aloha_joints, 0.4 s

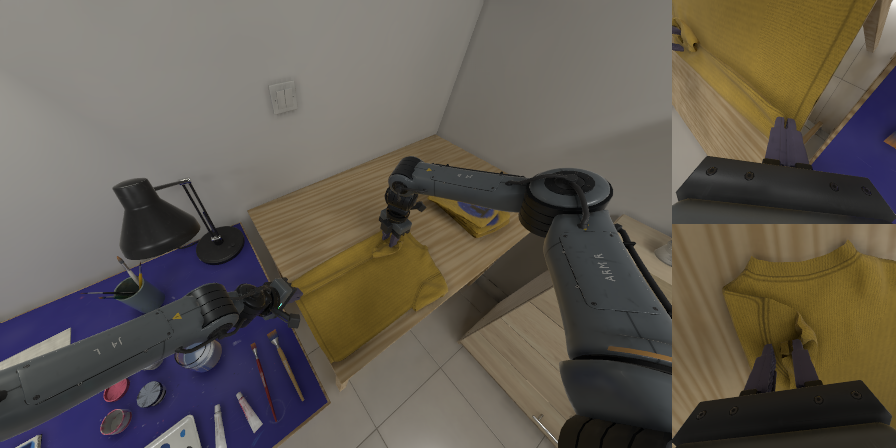R joints 99 52 -119 77 -70 10 23, 536 -435 32, 0 -1 -100, -100 -5 0, 26. L joints 101 14 -128 96 -18 -1 -172, 517 -71 32, 21 -55 -81, -19 79 -58, 3. Torso joints 322. Base. Head -30 50. Camera 227 -39 671, 56 -32 -77, -50 -87 0
[1.758, 0.240, -2.239, 1.676, -0.321, -0.023, -3.004, 0.03, 1.731, 0.904, -2.072, 1.352, -1.229, 0.172, 0.402, 0.28, 0.322, 0.000, 0.000, 0.000, -0.524, 0.871]

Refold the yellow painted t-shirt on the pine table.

[1.758, 0.240, -2.240, 1.676, -0.321, -0.023, -3.005, 0.04, 1.719, 0.903, -2.071, 1.351, -1.219, 0.167, 0.403, 0.21, 0.322, 0.000, 0.000, 0.000, -0.524, 0.871]
